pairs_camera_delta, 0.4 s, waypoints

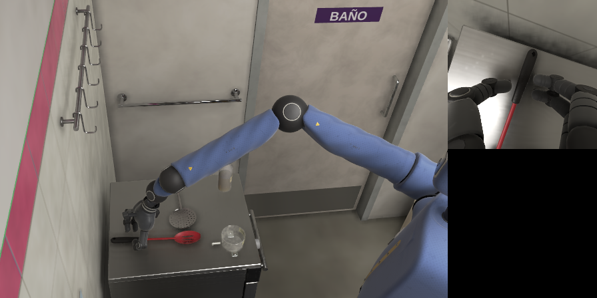R -331 319 1755, -43 68 60, -35 -73 58, 36, tips 0 -30 159, 15 28 160, -15 28 160. Camera 1473, 6 -73 -68

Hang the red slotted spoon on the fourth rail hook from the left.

position x=-1 y=+19 z=+15 grip=-1 thumb thumb_x=+0 thumb_y=+0 thumb_z=+0 index index_x=+0 index_y=+0 index_z=+0 middle middle_x=+0 middle_y=+0 middle_z=+0
